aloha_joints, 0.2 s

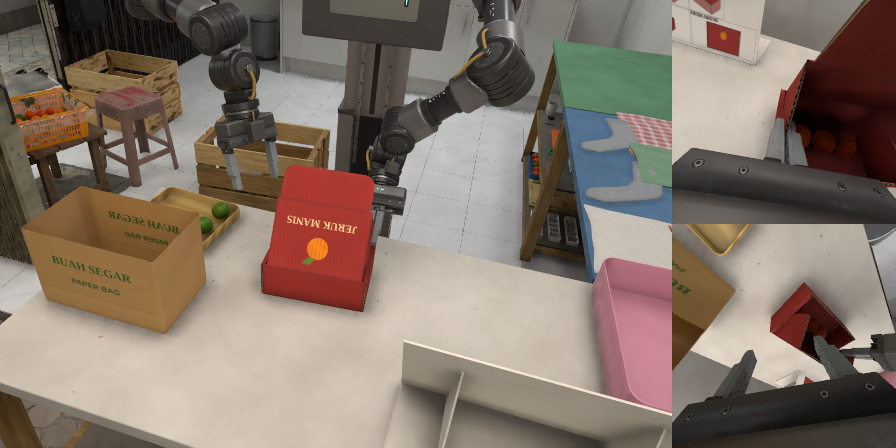R joints 82 30 -93 96 -64 -12 96, 578 -148 1002, 21 25 -94, -82 57 -3, 81. L joints 74 8 -131 97 -37 -77 -14, 557 96 884, 83 -1 -55, -1 -100 -1, 2. Torso joints 864. Base. Camera 1446 167 1533, -81 -14 -57, -21 98 6
[1.291, 0.140, -2.286, 1.700, -0.640, -1.342, -0.240, 0.02, 1.438, 0.530, -1.630, 1.668, -1.124, -0.207, 1.679, 0.73, 0.864, 0.000, 0.000, 0.000]

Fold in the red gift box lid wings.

[1.297, 0.139, -2.296, 1.701, -0.629, -1.332, -0.235, 0.00, 1.477, 0.489, -1.637, 1.523, -1.132, -0.072, 1.471, 0.77, 0.864, 0.000, 0.000, 0.000]
